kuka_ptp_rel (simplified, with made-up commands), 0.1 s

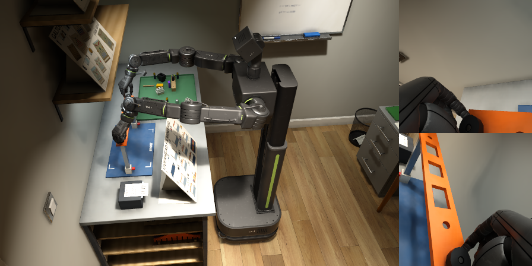R joints 94 24 -93 37 115 -62 -38, 716 -202 255, 0 0 -100, 70 71 0, 14, tips 12 20 104, 13 57 105, 6 36 62, -8 34 55, -18 33 50. L joints 104 8 -120 43 83 -72 79, 723 158 255, 0 0 -100, -75 -66 0, 14, tips 13 -20 104, 13 -58 105, 6 -37 62, -8 -34 55, -18 -33 50. Torso joints 759. Base. Camera 412 1325 1386, -5 -72 -69, -100 8 -2

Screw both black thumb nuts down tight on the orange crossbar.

R: PTP_REL {A1 3.76, A2 -0.05, A3 -6.95, A4 5.33, A5 -6.85, A6 2.89, A7 19.88}
R: GRIP(0.0)
R: SET_thumb({thumb_x 1.0, thumb_y 3.8, thumb_z -2.1})
R: SET_index({index_x 0.3, index_y -3.1, index_z -2.1})
R: SET_ring({ring_x 0.0, ring_y 0.0, ring_z -1.4})
L: PTP_REL {A1 -0.30, A2 3.51, A3 2.14, A4 2.78, A5 1.36, A6 4.95, A7 -11.41}
L: GRIP(0.0)
L: SET_thumb({thumb_x 0.2, thumb_y -1.8, thumb_z -1.1})
L: SET_index({index_x 1.0, index_y 2.0, index_z -0.1})
L: SET_little({little_x 1.0, little_y -0.1, little_z -0.5})
